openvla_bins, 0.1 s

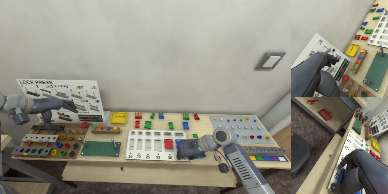R 193 306 624, 0 70 72, -100 -3 3, 25, tips 14 17 125, 15 71 126, 6 44 74, -10 40 66, -21 39 59. L -348 95 527, 0 72 70, -54 59 -60, 96, tips 15 12 123, 21 -106 124, 4 -106 125, -13 -107 122, -28 -104 102. Base. Camera 1481, 0 -72 -70

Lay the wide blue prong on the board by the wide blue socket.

128 128 128 127 128 128 26 128 133 127 128 123 127 128 128 127 128 128 127 128 128 127 128 128 128 128 128 128 255 128 128 128 128 128 128 128 128 128 128 128 128 128 128 128 128 128 128
